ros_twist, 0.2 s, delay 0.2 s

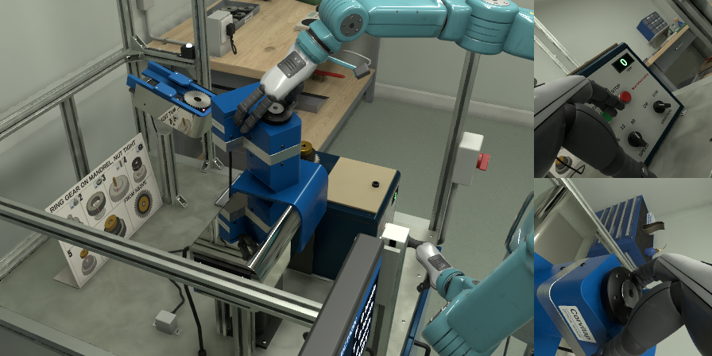R 595 138 518, 46 -8 -88, 18 98 0, 96, tips 15 -10 123, 21 104 125, 4 104 126. L 343 -89 100, 54 -29 -79, -70 37 -62, 91, tips 15 6 124, 21 -100 126, 4 -99 126. Base. Camera 46 883 1030, 48 -66 -58, -81 -59 0

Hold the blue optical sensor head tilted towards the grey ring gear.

right_twist: {linear: {x: 0.000, y: 0.000, z: 0.000}, angular: {x: 0.00, y: 0.00, z: 0.00}}
right_gripper: {position: 0.086}
right_thumb: {thumb_x: 0.000, thumb_y: 0.028, thumb_z: 0.003}
right_index: {index_x: 0.000, index_y: -0.023, index_z: 0.003}
right_middle: {middle_x: 0.000, middle_y: -0.015, middle_z: 0.000}
left_twist: {linear: {x: 0.000, y: 0.000, z: 0.000}, angular: {x: 0.00, y: 0.00, z: 0.00}}
left_gripper: {position: 0.090}
left_thumb: {thumb_x: 0.000, thumb_y: 0.000, thumb_z: 0.000}
left_index: {index_x: 0.000, index_y: 0.000, index_z: 0.000}
left_middle: {middle_x: 0.000, middle_y: 0.000, middle_z: 0.000}
cmd_vel: {linear: {x: 0.000, y: 0.000}, angular: {z: 0.00}}
